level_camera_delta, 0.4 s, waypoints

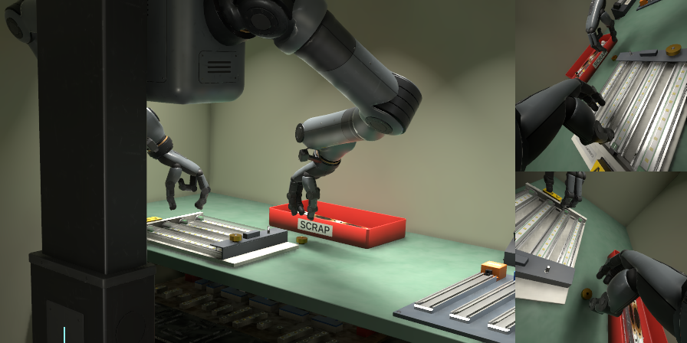R 120 389 1774, 0 100 0, -48 0 88, 41, tips 17 18 123, 26 75 125, 6 75 125, -13 40 67. L -165 384 1813, 0 100 -2, -95 -1 -32, 48, tips 17 -15 124, 26 -79 125, 6 -79 125, -13 -40 67. Base. Camera 1331, 0 16 99, 100 -2 0

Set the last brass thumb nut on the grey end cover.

R494564503500500500504t500498500i500502500m500502500r500500500 L500500500500500500501t500500500i500500500m500500500r500500500 B500500500
